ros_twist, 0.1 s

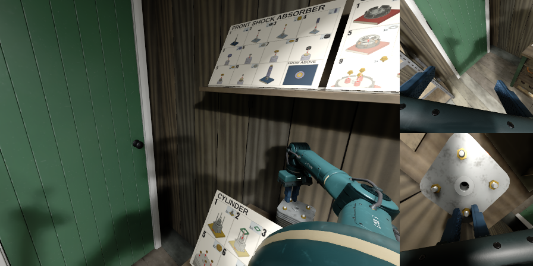R 203 -777 229, 0 0 -100, 62 78 0, 20. L 418 265 499, 68 -51 -53, -73 -55 -41, 110. Base. Head -50 17. Camera 89 -71 693, 62 -73 -29, -76 -64 0

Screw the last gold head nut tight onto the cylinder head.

right_twist: {linear: {x: 0.000, y: 0.000, z: 0.000}, angular: {x: 0.00, y: 0.00, z: 1.92}}
right_gripper: {position: 0.020}
left_twist: {linear: {x: 0.000, y: 0.000, z: 0.000}, angular: {x: 0.00, y: 0.00, z: 0.00}}
left_gripper: {position: 0.110}
cmd_vel: {linear: {x: 0.000, y: 0.000}, angular: {z: 0.00}}
head: {pan: 0.00, tilt: 0.00}
